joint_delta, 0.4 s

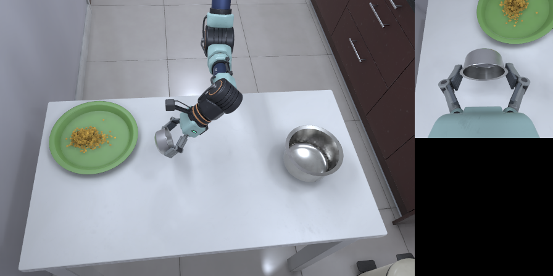R joints 6 23 89 -42 -95 -105, 497 -205 109, 13 -69 -72, -99 -5 -14, 83. Torso joints 226. Camera 987 -193 939, -51 11 -85, 11 99 7

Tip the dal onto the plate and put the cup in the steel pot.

R450551511650400556490
